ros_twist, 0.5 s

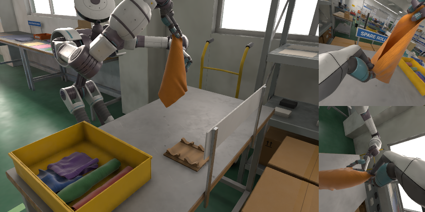R 733 51 1301, 42 32 -85, -61 79 0, 0, tips 20 49 153, 32 60 154, 6 60 154. L 691 123 1085, -1 -79 -61, -100 1 1, 0, tips 20 -46 153, 31 -61 154, 6 -59 154. Base. Camera 1429 -954 1465, -57 71 -42, 78 63 1

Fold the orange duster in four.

right_twist: {linear: {x: -0.021, y: -0.018, z: -0.001}, angular: {x: -0.07, y: 0.13, z: -0.52}}
right_gripper: {position: 0.000}
right_thumb: {thumb_x: 0.000, thumb_y: 0.000, thumb_z: 0.000}
right_index: {index_x: 0.000, index_y: 0.000, index_z: 0.000}
right_middle: {middle_x: 0.000, middle_y: 0.000, middle_z: 0.000}
left_twist: {linear: {x: -0.013, y: 0.041, z: 0.029}, angular: {x: 0.21, y: 0.00, z: -0.02}}
left_gripper: {position: 0.000}
left_thumb: {thumb_x: 0.000, thumb_y: 0.000, thumb_z: 0.000}
left_index: {index_x: 0.000, index_y: 0.000, index_z: 0.000}
left_middle: {middle_x: 0.000, middle_y: 0.000, middle_z: 0.000}
cmd_vel: {linear: {x: 0.000, y: 0.000}, angular: {z: 0.000}}
